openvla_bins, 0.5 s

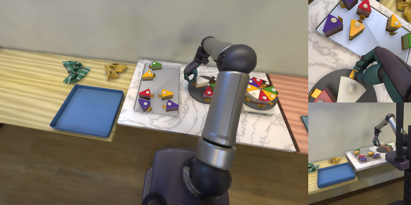R 246 -138 841, 32 70 63, -93 11 35, 0, tips 15 40 124, 23 53 125, 6 53 125, -10 43 55, -22 42 50. Base. Camera 740, 0 -53 -85

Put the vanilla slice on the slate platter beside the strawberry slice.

136 147 116 128 88 65 0 128 128 128 128 128 128 128 128 128 128 128 128 128 128 128 128 128 128
